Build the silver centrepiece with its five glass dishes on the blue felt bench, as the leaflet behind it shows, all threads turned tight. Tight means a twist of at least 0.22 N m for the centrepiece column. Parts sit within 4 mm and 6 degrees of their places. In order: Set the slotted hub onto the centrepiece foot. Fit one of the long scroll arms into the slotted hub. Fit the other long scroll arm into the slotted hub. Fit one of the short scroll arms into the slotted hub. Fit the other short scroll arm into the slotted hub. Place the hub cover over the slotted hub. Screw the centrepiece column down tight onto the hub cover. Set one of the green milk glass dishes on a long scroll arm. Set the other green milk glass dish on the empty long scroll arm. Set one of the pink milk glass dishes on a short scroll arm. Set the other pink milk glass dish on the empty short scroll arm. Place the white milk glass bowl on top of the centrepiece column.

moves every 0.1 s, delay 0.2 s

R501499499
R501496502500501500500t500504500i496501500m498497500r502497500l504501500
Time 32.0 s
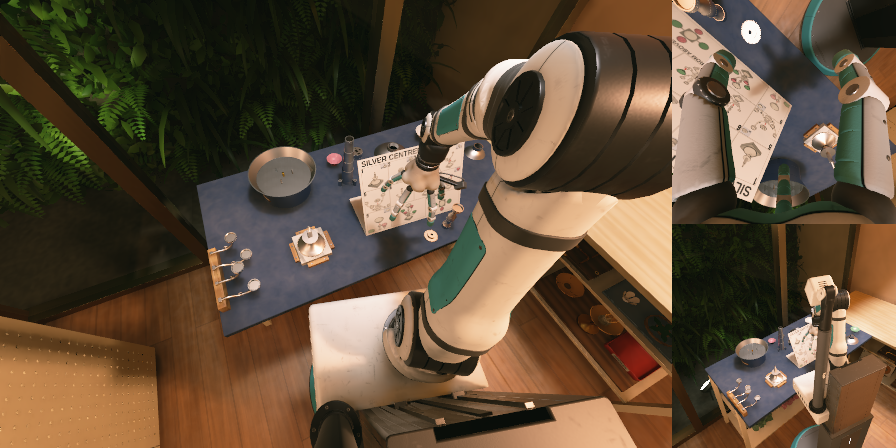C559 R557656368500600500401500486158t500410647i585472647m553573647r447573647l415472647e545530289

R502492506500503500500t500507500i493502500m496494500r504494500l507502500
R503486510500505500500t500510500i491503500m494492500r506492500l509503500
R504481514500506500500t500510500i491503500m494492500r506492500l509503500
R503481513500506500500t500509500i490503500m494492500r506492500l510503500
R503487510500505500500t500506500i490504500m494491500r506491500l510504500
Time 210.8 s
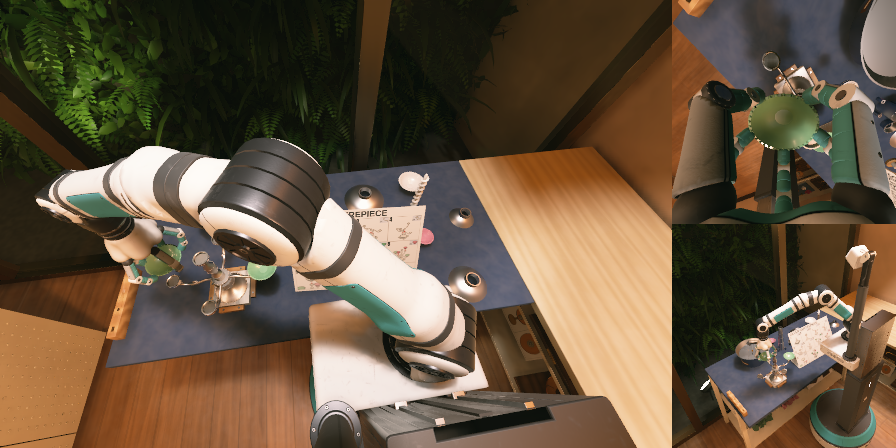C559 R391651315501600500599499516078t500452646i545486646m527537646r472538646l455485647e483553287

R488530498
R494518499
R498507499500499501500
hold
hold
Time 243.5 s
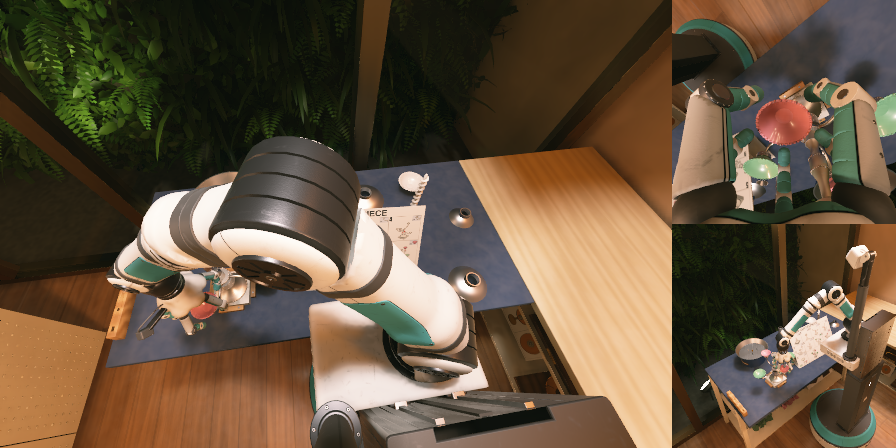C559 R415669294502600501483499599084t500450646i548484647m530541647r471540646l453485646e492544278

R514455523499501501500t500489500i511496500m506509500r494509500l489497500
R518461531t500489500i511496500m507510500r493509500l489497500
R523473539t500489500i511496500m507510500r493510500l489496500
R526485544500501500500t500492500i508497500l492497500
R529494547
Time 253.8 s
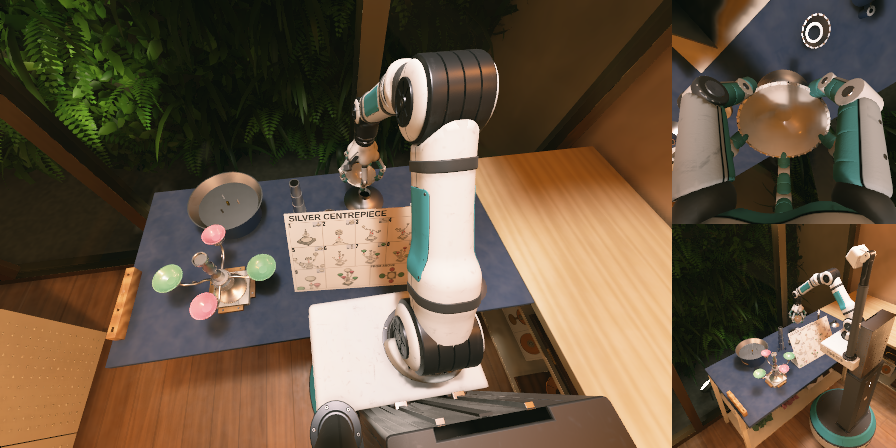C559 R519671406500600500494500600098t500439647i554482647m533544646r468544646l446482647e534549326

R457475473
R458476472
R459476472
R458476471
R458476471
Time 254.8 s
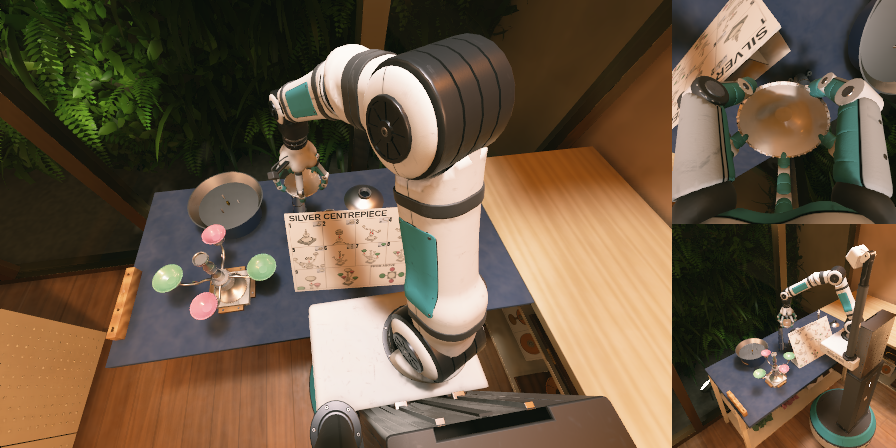C559 R473647376500600500494500600098t500439647i554482647m533544646r468544646l446482647e522536301

R458485466
R458487466
R459489465
R459491464
R459491463
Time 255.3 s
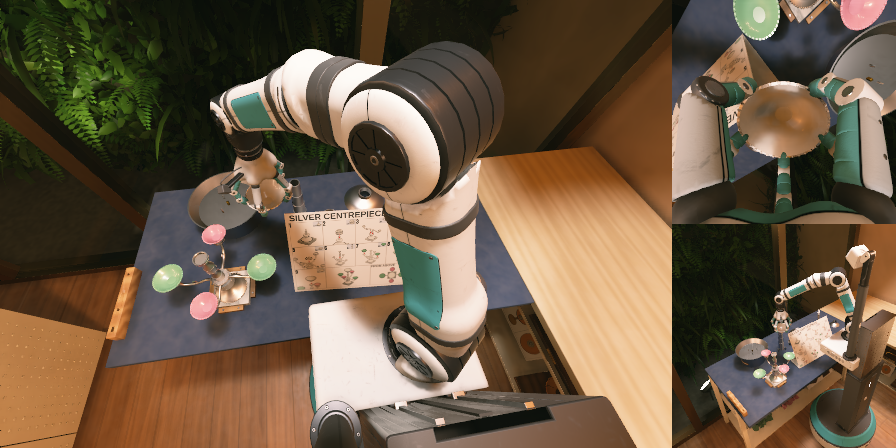C559 R450640359500600500494500600098t500439647i554482647m533544646r468544646l446482647e517535294

R460491462
R460491462
R461493463
R463497464
R470500469
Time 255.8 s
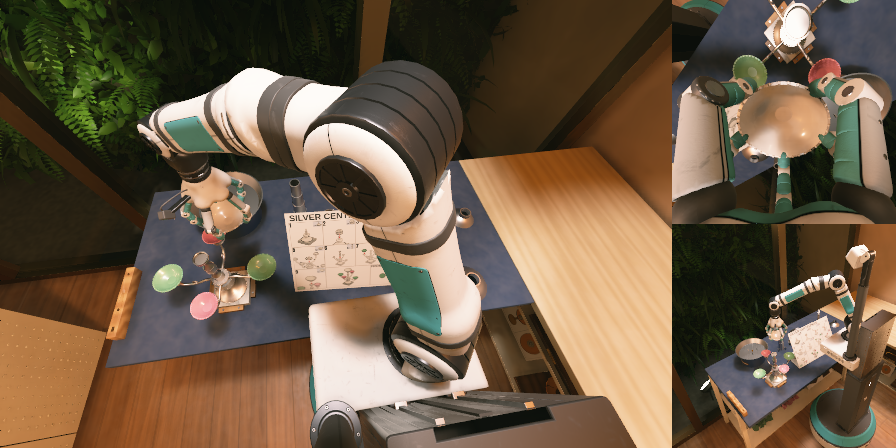C559 R428636339500600500494500600098t500439647i554482647m533544646r468544646l446482647e510536290

R480501478
R489501487
hold
hold
hold
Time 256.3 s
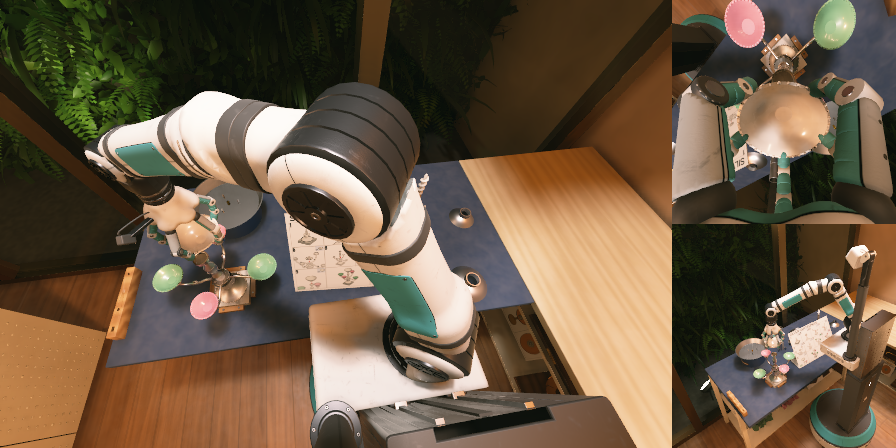C559 R415637327500600500494500600098t500439647i554482647m533544646r468544646l446482647e503539287

R501499499
hold
hold
R503499500
hold
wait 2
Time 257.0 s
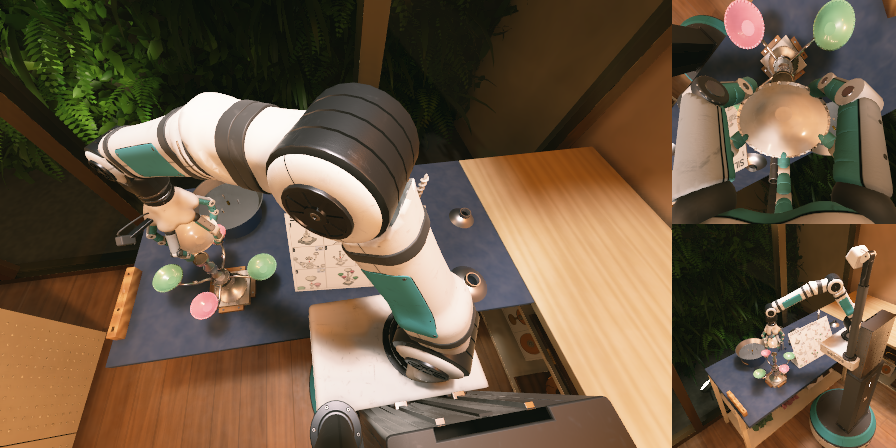C559 R415637327500600500493500600098t500439647i554482647m533544646r468544646l446482647e503539287

R497503492
R493507486499500500500
R491508483
R492508485499500500500
R496508490499500500500
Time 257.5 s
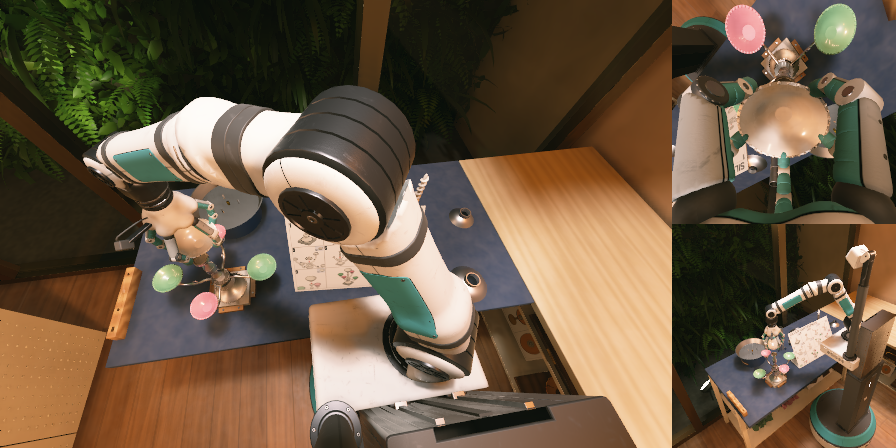C559 R414639324500600499493501600098t500439647i554482647m533544646r468544646l446482647e502540287

R499508496
R501508499
R502507500
R502505500
R501504500
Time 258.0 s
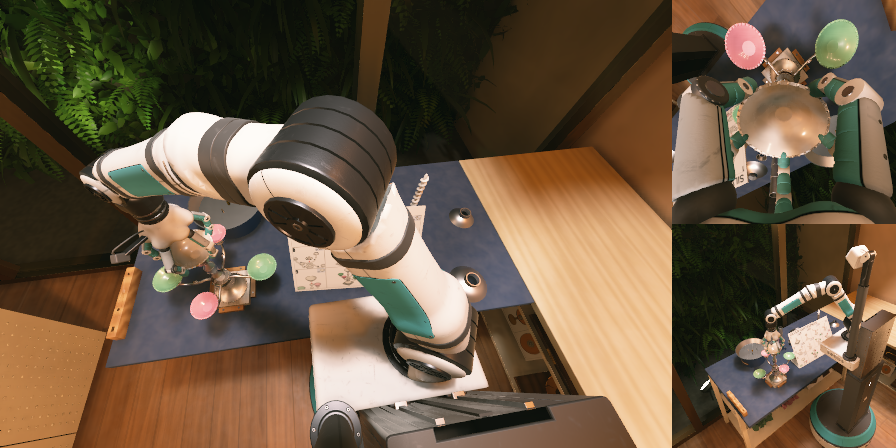C559 R411644320500600498493502600098t500439647i554482647m533544646r468544646l446482647e499541286

R501504499
R501504499
R501503499
R501503499
hold
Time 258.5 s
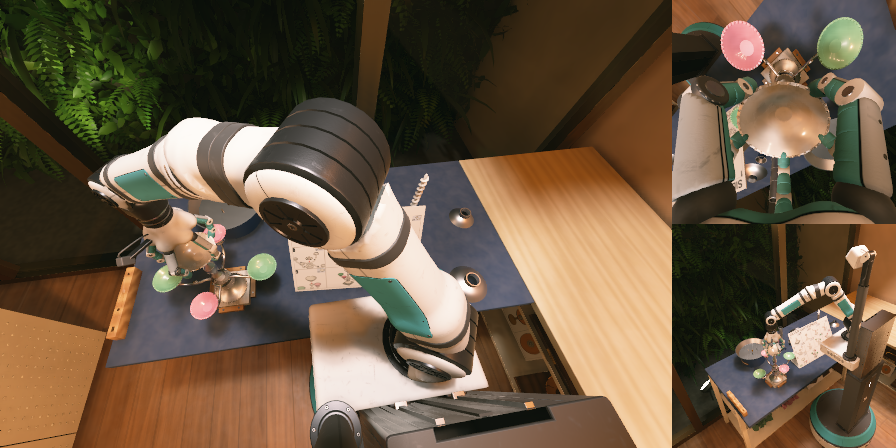C559 R411647320500600498493502600098t500439647i554482647m533544646r468544646l446482647e498542287

hold
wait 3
R502498500
hold
hold
hold
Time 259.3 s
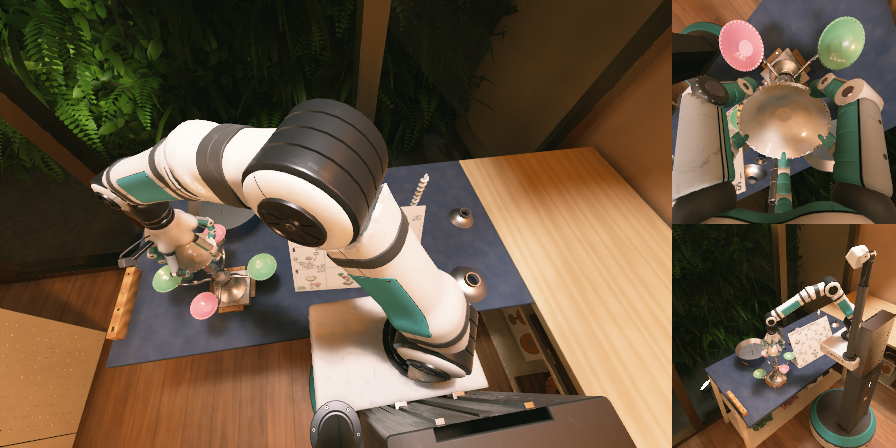C559 R411648320500600498493502600097t500439647i554482646m532544646r468544646l446482646e498542287

Ri495502500m499498500r501498500l505502500
Rt500496500i502500501m503504501r497504501l497499501
Rt500492500i510497501m508511501r492511501l489497501
Rt500491500i513496500m509513500r491513500l487496500
hold
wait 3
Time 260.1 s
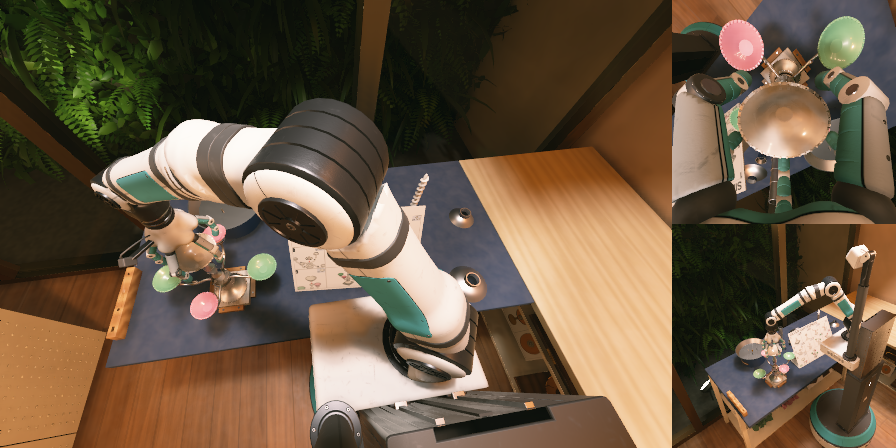C559 R411648320500600498493502600122t500431647i565479647m540555647r460555647l435479647e498542287

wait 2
R501494500
R501485500
R508475496
R520470490
R531469484
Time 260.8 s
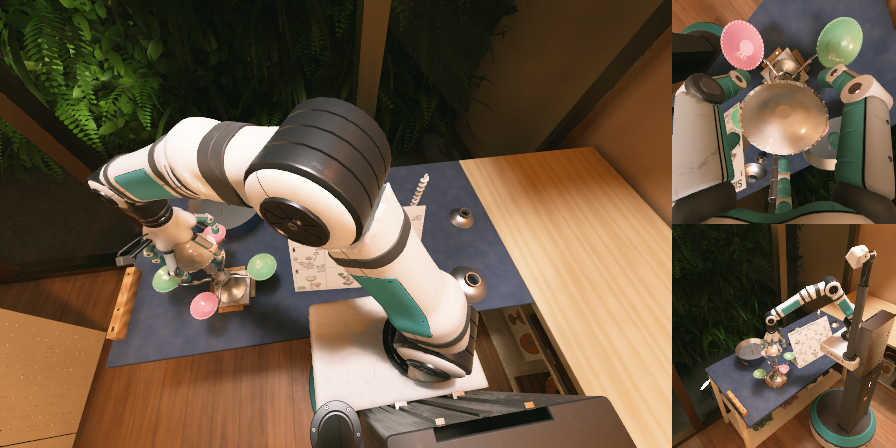C559 R411645320500600498493502600125t500430647i567478647m542557647r459557647l433478647e498542287

R538473481501500500500
R541477479
R542480478
R541481479
R538483481
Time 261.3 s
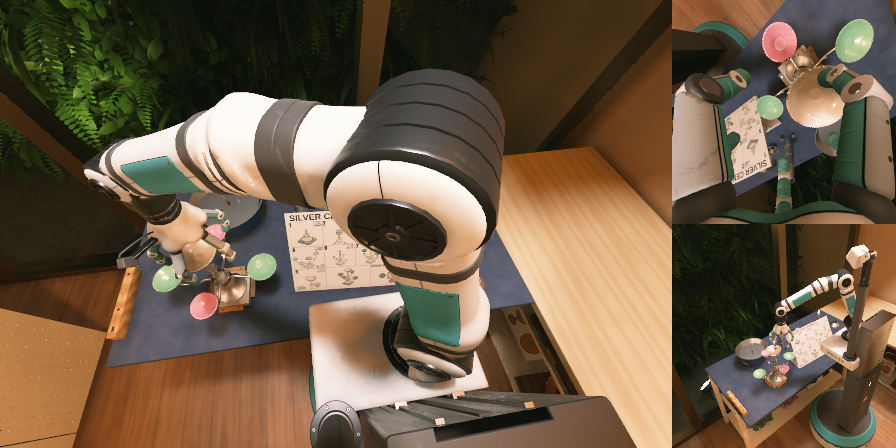C559 R427631313499600499493501600125t500430647i567478647m542557647r459557647l433478647e516532279

R530486485500500499500
R520491490
R511495495
R505498498500500500500
R502499500
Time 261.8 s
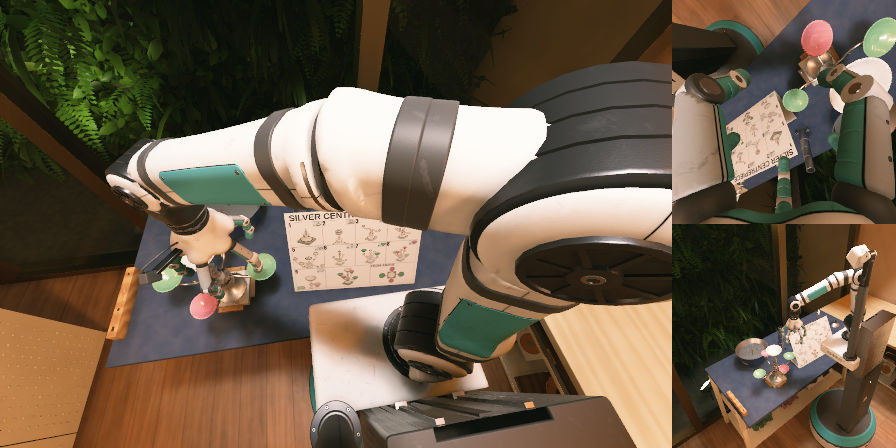C559 R443624304500600500493500600125t500430647i567478647m542557647r459557647l433478647e534528272

hold
hold
hold
hold
hold
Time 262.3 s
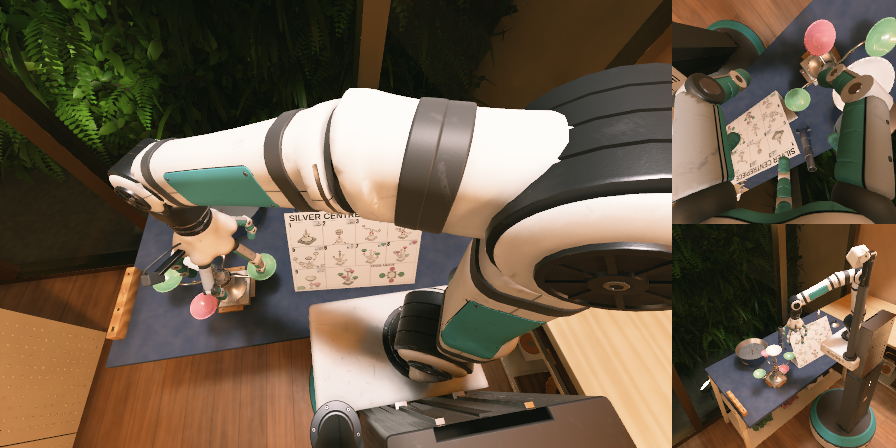C559 R445623304500600500493500600125t500430647i567478647m542557647r459557647l433478647e536528271

hold
hold
hold
hold
hold
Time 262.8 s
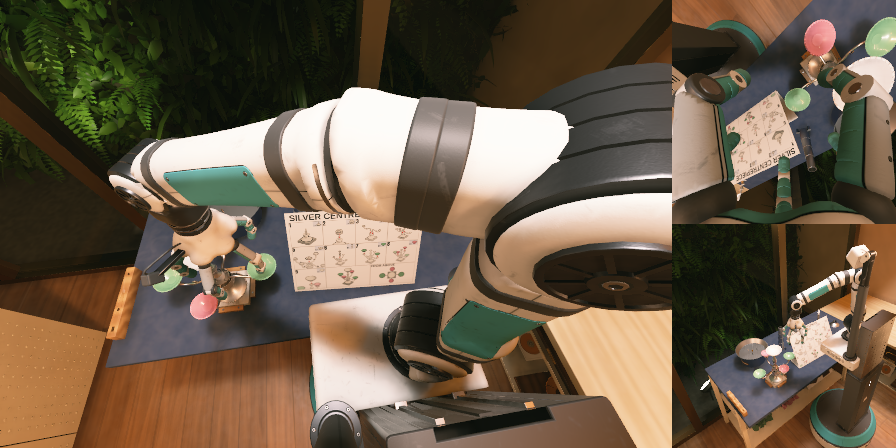C559 R445623304500600500493500600125t500430647i567478647m542557647r459557647l433478647e536528271

done
